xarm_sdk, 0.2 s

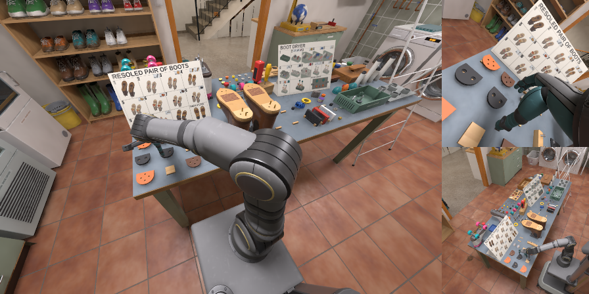R 455 206 107, 2 -1 -100, 100 -8 2, 73, tips 13 -4 104, 18 82 105, 3 82 105. Base. Head -22 50. Camera 11 130 553, 60 -24 -77, -37 -93 0
arm.set_servo_cartesian([454.8, 205.8, 106.6, 178.8, 0.3, 85.5])
arm.set_gripper_position(770)
arm.move_thumb(12.6, -3.6, 104.5)
arm.move_index(17.7, 82.0, 105.2)
arm.move_middle(3.1, 82.1, 105.1)
base.move(0.0, 0.0, 0.0)
head.move(-21.9, 50.0)

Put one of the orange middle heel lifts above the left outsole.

arm.set_servo_cartesian([425.2, 257.6, 82.2, 178.8, 0.4, 85.1])
arm.set_gripper_position(772)
arm.move_thumb(12.7, -3.4, 104.5)
arm.move_index(17.6, 82.2, 105.1)
arm.move_middle(3.2, 82.3, 105.1)
head.move(-21.9, 49.9)
